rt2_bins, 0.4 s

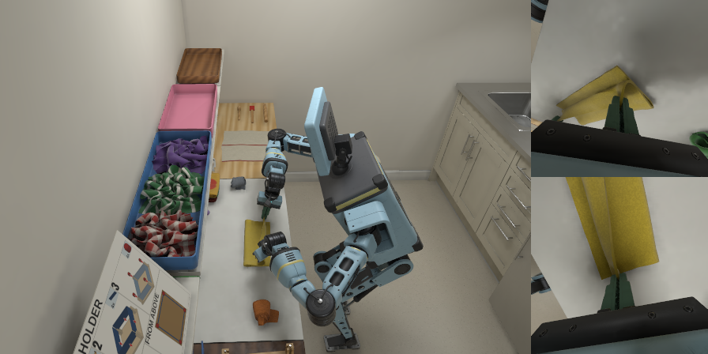R 439 -103 44, 25 10 -96, 97 -8 24, 3. L 462 142 46, 23 -42 -88, 81 58 -7, 3. Base. Camera 518 1239 1348, -5 -78 -62, -100 5 2

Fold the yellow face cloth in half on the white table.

0 124 128 123 128 128 128 245 124 128 121 128 128 128 245 128 128 128
